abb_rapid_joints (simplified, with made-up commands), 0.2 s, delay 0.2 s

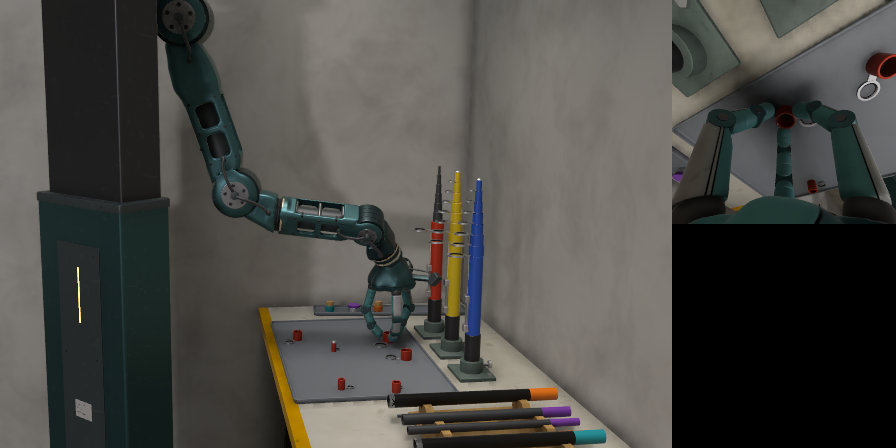R joints 52 11 73 30 -55 129, 370 -292 25, 0 0 -100, -98 20 0, 27, tips 0 -22 152, 18 10 152, -20 11 152. Torso joints 734. Base. Camera -1062 -1232 548, 79 59 -17, 61 -80 1
MoveAbsJ [51.5,10.9,72.8,30.3,-55.1,128.9], v10, fine, tool0;
g_MoveTo 27.2;
Set_thumb [0.0,-22.0,152.1];
Set_index [18.2,10.5,152.3];
Set_middle [-19.7,11.3,152.0];
Set_torso [734.0];
Set_base [0.0,0.0,0.0];

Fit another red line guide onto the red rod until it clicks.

MoveAbsJ [51.5,10.8,73.0,30.3,-55.1,128.9], v10, fine, tool0;
g_MoveTo 6.2;
Set_thumb [0.0,-15.8,150.1];
Set_index [9.3,5.0,148.4];
Set_middle [-11.5,6.7,149.1];
